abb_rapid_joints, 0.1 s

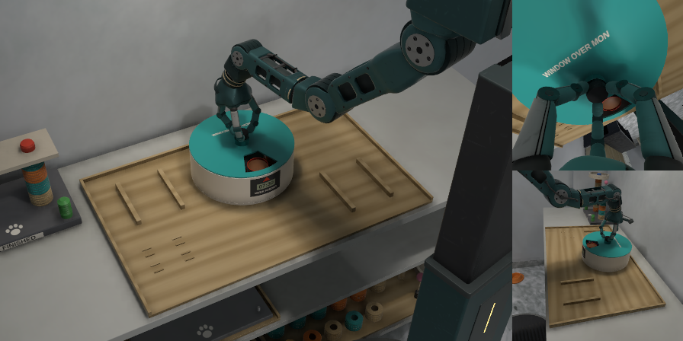R joints -4 37 58 8 -68 165, 593 42 147, -21 -6 -98, -93 -31 21, 31, tips 0 -24 152, 20 12 152, -20 12 152. Torso joints 798. Base. Camera -566 960 1333, 57 -48 -67, -64 -77 0
MoveAbsJ [-3.9,36.7,58.2,7.7,-68.1,164.7], vmax, fine, tool0;
g_MoveTo 30.5;
Set_thumb [0.0,-24.3,152.4];
Set_index [20.2,11.7,151.9];
Set_middle [-20.0,11.5,152.3];
Set_torso [798.3];
Set_base [0.0,0.0,0.0];

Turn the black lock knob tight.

MoveAbsJ [-3.4,37.0,57.5,15.6,-71.5,145.1], vmax, fine, tool0;
g_MoveTo 31.1;
Set_thumb [0.0,-25.3,152.4];
Set_index [21.1,11.6,151.8];
Set_middle [-20.9,11.5,152.3];
